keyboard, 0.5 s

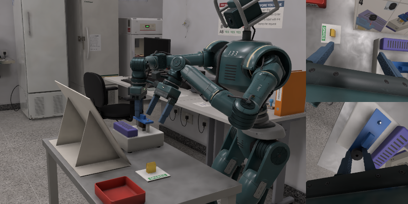R -58 372 1442, -1 100 0, -22 0 -98, 27. L 13 328 1232, -44 88 -18, -39 -1 92, 110. Base. Camera 503, 0 22 98, 100 -1 0

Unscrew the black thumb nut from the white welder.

R> d1 e10 z10
